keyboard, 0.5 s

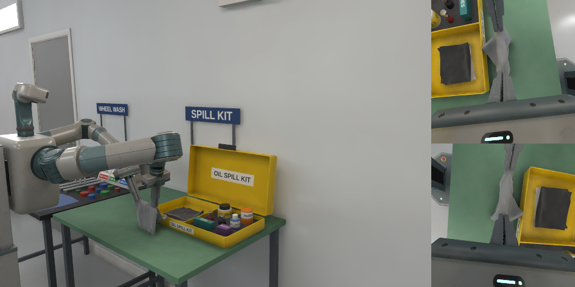R -296 551 1623, -13 96 23, 68 -8 73, 2. L -398 550 1714, 37 91 -22, -64 8 -76, 3. Base. Camera 697, 0 16 99, 100 1 0

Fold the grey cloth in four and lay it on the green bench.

R> a37 f57 s40 k1 j1 x2 L> a36 f58 s40 k1 e1 j1 x3
